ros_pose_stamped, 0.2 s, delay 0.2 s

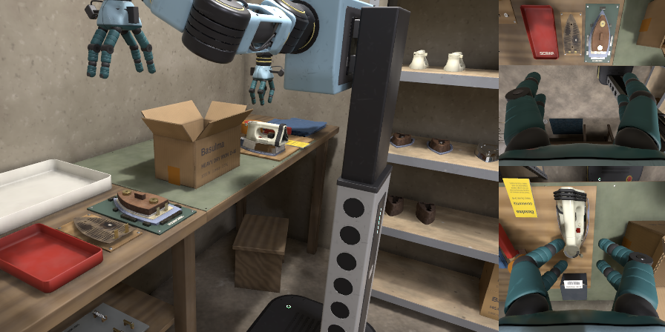R 375 -273 220, 0 1 -100, 0 100 1, 46, tips 19 -32 131, 19 31 130, -19 31 130, -19 -31 130. L 331 462 389, 0 0 -100, 0 -100 0, 112, tips 19 66 131, 19 -66 131, -19 -66 131, -19 66 131. Base. Camera -309 1059 472, 45 -83 -33, -87 -49 3
right_pose: {position: {x: 0.3749, y: -0.2735, z: 0.2204}, orientation: {x: -0.001, y: 1.000, z: 0.003, w: 0.000}}
right_gripper: {position: 0.0463}
right_thumb: {thumb_x: 0.0186, thumb_y: -0.0317, thumb_z: 0.1305}
right_index: {index_x: 0.0186, index_y: 0.0308, index_z: 0.1304}
right_middle: {middle_x: -0.0186, middle_y: 0.0308, middle_z: 0.1304}
right_ring: {ring_x: -0.0186, ring_y: -0.0308, ring_z: 0.1304}
left_pose: {position: {x: 0.3314, y: 0.4623, z: 0.3890}, orientation: {x: 1.000, y: 0.000, z: -0.001, w: 0.002}}
left_gripper: {position: 0.1117}
left_thumb: {thumb_x: 0.0186, thumb_y: 0.0661, thumb_z: 0.1311}
left_index: {index_x: 0.0186, index_y: -0.0661, index_z: 0.1310}
left_middle: {middle_x: -0.0186, middle_y: -0.0661, middle_z: 0.1310}
left_ring: {ring_x: -0.0186, ring_y: 0.0661, ring_z: 0.1310}
base: {forward: 0.0000, left: 0.0000, turn_left: 0.000}

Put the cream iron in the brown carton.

right_pose: {position: {x: 0.3713, y: -0.3018, z: 0.1615}, orientation: {x: 0.000, y: 1.000, z: -0.001, w: 0.002}}
right_gripper: {position: 0.0500}
right_thumb: {thumb_x: 0.0186, thumb_y: -0.0330, thumb_z: 0.1306}
right_index: {index_x: 0.0186, index_y: 0.0334, index_z: 0.1306}
right_middle: {middle_x: -0.0186, middle_y: 0.0334, middle_z: 0.1306}
right_ring: {ring_x: -0.0186, ring_y: -0.0334, ring_z: 0.1306}
left_pose: {position: {x: 0.3315, y: 0.4622, z: 0.3891}, orientation: {x: 1.000, y: 0.000, z: -0.001, w: 0.001}}
base: {forward: 0.0001, left: -0.0001, turn_left: 0.000}
